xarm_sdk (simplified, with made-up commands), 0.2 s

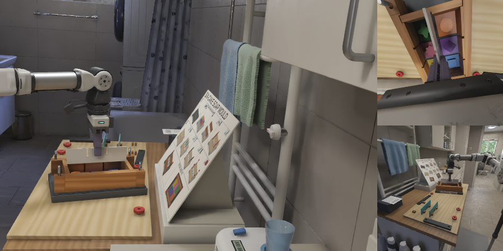R 668 -164 131, 0 0 -100, -24 97 0, 3. Camera 760 -1424 552, 14 96 -25, 99 -13 7
arm.set_servo_cartesian([668.1, -164.5, 130.9, 179.9, 0.1, -166.0])
arm.set_gripper_position(22)

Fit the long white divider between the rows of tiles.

arm.set_servo_cartesian([668.9, -163.9, 125.9, 179.9, 0.1, -166.0])
arm.set_gripper_position(3)
